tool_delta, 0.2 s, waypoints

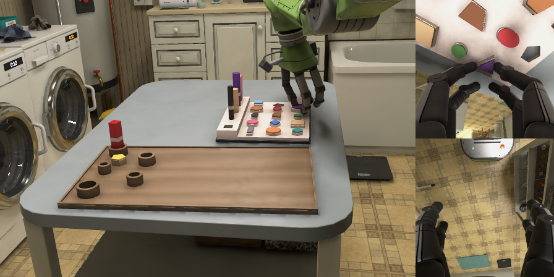R 555 274 768, 0 100 0, -94 0 34, 126, tips 18 -74 147, 18 74 147, -18 74 147, -18 -74 147. L 209 367 1122, 21 97 8, -33 0 95, 24, tips 19 20 147, 18 -20 147, -18 -15 146, -18 15 146. Base. Camera 401, -2 37 93, 100 5 0

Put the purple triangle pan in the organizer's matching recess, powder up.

R500500500 L500500500500500500501t500501500i500499500m500499500r500501500 B500500500
